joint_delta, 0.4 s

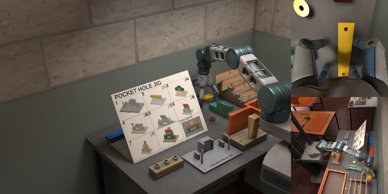R joints 3 16 62 50 -2 65 36, 738 -184 22, 5 0 -100, 59 -81 3, 103, tips 0 -60 157, 64 0 158, 0 62 157, -63 0 157. Torso joints 577. Base. Camera -401 1237 926, 67 -60 -44, -68 -73 -4

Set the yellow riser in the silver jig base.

R534453560386497554516466t500519500i482500500m500482500r518500500 B500500500
